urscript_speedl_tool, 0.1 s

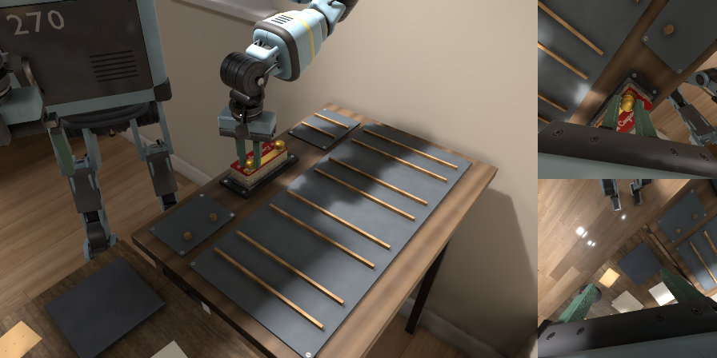R -358 372 461, 0 100 0, 95 0 32, 110. L -51 560 729, 1 100 0, -96 1 28, 24. Base. Camera 627, -1 64 77, 100 2 0

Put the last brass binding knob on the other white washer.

speedl(in_tool([0.000, 0.000, 0.000, 0.00, 0.00, 0.00]), a=5) # right
rq_move(0) # right
speedl(in_tool([0.000, 0.000, 0.000, 0.00, 0.00, 0.15]), a=5) # left
rq_move(166) # left
set_base([0.000, 0.000, 0.00])
